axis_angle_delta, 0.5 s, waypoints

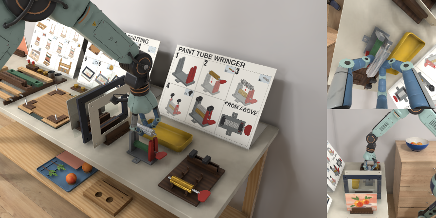R 554 41 113, 15 3 -99, 96 24 15, 12, tips 0 -27 146, 5 6 139, -5 6 140. Base. Camera 62 -639 697, 55 66 -52, 77 -64 0

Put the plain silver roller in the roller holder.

position: 2.9 -12.3 -1.1; rotation: 0.06 0.98 -0.21 0.2; gripper: 2.1; thumb: 0.0 3.6 -2.1; index: -2.4 -1.7 -2.4; middle: 2.6 -1.8 -2.5
base: 0.0 0.0 0.0
